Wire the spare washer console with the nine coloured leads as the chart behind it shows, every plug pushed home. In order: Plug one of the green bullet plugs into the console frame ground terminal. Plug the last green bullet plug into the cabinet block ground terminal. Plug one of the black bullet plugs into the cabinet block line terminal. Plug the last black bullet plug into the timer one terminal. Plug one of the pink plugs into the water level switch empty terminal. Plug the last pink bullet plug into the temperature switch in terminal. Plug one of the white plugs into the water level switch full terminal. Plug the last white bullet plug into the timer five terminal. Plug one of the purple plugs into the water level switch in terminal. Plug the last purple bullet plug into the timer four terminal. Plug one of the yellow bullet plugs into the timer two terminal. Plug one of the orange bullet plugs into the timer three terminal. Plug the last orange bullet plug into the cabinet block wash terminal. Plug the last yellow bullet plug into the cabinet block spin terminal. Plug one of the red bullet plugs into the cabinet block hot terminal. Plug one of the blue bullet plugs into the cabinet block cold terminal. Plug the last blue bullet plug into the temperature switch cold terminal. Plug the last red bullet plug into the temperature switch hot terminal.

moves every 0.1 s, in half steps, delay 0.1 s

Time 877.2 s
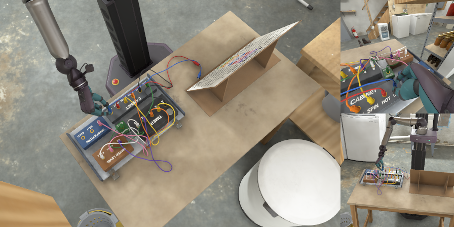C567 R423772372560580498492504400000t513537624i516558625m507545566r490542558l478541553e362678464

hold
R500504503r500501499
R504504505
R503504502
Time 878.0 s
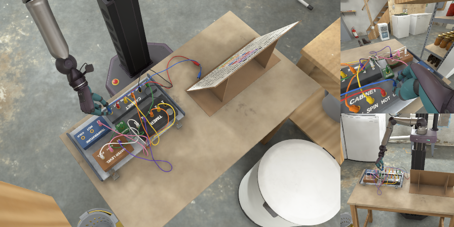C567 R422773372560580498492504400000t513537624i516557625m507545563r490543556l478542551e362678464

R504504501
hold
hold
R502504501
hold
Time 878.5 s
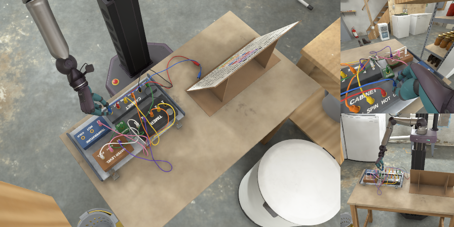C567 R423773372560580498492504400000t513537624i516558625m507545563r490543556l478542551e362678464

R499502502
R500502503
R502502504
hold
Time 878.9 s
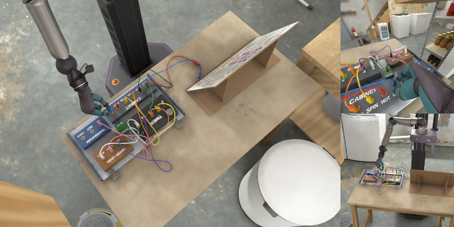C567 R422773372560580498492504400000t513537624i516558625m507545563r490543556l478542551e362679464

R502502501
hold
hold
hold
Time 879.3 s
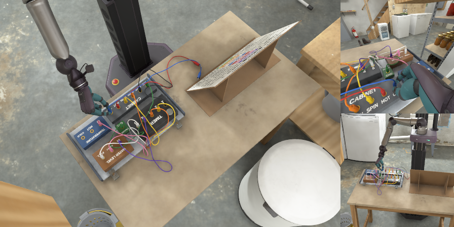C567 R422773372560580498492504400000t513537624i516558625m507545563r490543556l478542551e362679464

hold
hold
R503504502
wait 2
R502504501
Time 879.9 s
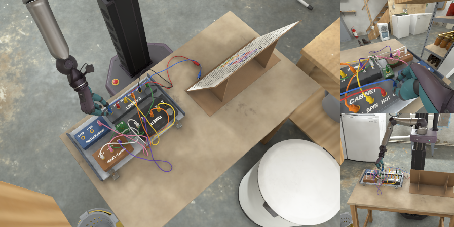C567 R423773372560580498492504400000t513537624i516558625m507545563r490543556l478542551e362679464

hold
hold
hold
R502502501
R502500501t501512496i502488496
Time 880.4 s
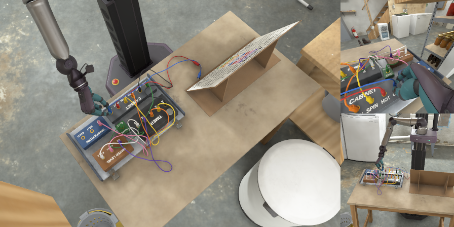C567 R422773372560580498492504400000t513537624i516558625m507545563r490543556l478542551e363679464

R502498501t501504499i501496499
Rt500499500i500501500
Rt500497500i499503500
Rt500495500i499505500
Rt501495500i499505500m500501503r500498503l501498502
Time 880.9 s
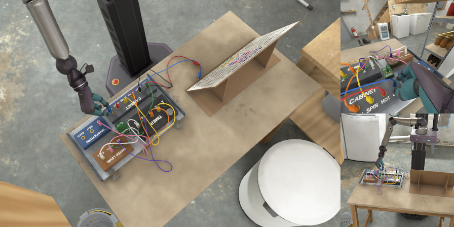C567 R422773372560580498492504400002t513535624i516560626m507545563r490543556l478542551e362679464

Ri500503500m500499504r500499503l500499503
Rt502498500m500499508r500498506l501498506
Rm499500505l500500504
Rt501500500m499501504l500500502
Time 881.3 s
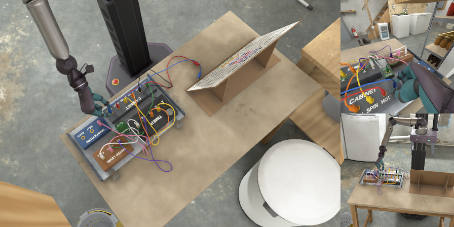C567 R422773372560580498492504400009t514530624i515564626m507544567r490542560l478540554e363679464

Rm500500502r500500502l500500502
Rm500500502r500500502
Rm500500502r500500502
Rm500500502r500500502l500500501
hold
R502494501
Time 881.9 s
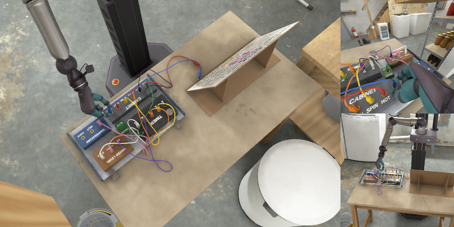C567 R422773372560580498492504400009t515530624i516564626m506544573r490541565l478540559e362679464

R503486502497500500500m500500501l501499501
R505480503494500498500e497488505
R506476502492500497500e497486505
R504480501e497484505
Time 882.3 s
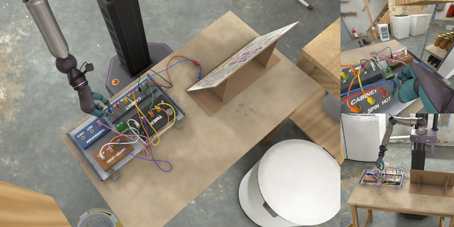C567 R423771372561579496492502400009t515530624i516564626m506544574r490541566l479539560e362677464

R502486501e498486503
hold
hold
Rt500505500i500494500
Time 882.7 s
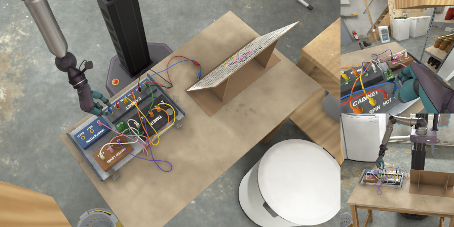C567 R423769372561579495492500400009t515530624i516564626m506544574r490541566l479539560e362675465

hold
Ri501494500
Rt500504500i501494500
Rt500504500i501494500
